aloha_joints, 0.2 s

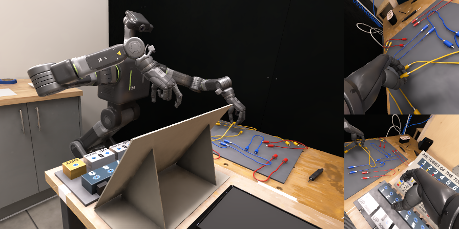R joints 100 76 -69 118 94 -74 39, 431 -273 1086, -5 25 -97, 98 18 0, 78, tips 15 -1 124, 23 91 126, 6 95 125, -10 40 66, -21 39 60. L joints 76 33 -64 84 49 -74 38, 631 170 919, 0 1 -100, -99 12 0, 9, tips 15 -34 124, 24 -57 125, 6 -58 125, -10 -40 59, -21 -40 54. Torso joints 256. Base. Camera 809 -953 1292, -43 85 -32, 88 47 8
[1.318, 0.584, -1.111, 1.458, 0.861, -1.291, 0.661, 0.09, 0.015, -0.034, 0.124, 0.024, -0.057, 0.125, 0.006, -0.058, 0.125, -0.010, -0.040, 0.059, -0.021, -0.040, 0.054, 1.741, 1.326, -1.204, 2.053, 1.639, -1.297, 0.680, 0.82, 0.015, -0.001, 0.124, 0.023, 0.091, 0.126, 0.006, 0.095, 0.125, -0.010, 0.040, 0.066, -0.021, 0.039, 0.060, 0.256, 0.000, 0.000, 0.000]

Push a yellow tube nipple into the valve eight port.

[1.424, 0.558, -1.098, 1.443, 0.888, -1.400, 0.593, 0.00, 0.016, -0.046, 0.120, 0.022, -0.050, 0.123, 0.006, -0.053, 0.123, -0.010, -0.041, 0.057, -0.021, -0.041, 0.052, 1.741, 1.326, -1.204, 2.053, 1.639, -1.297, 0.680, 0.60, 0.015, 0.011, 0.124, 0.023, 0.080, 0.126, 0.006, 0.083, 0.125, -0.010, 0.040, 0.066, -0.021, 0.039, 0.060, 0.256, 0.000, 0.000, 0.000]
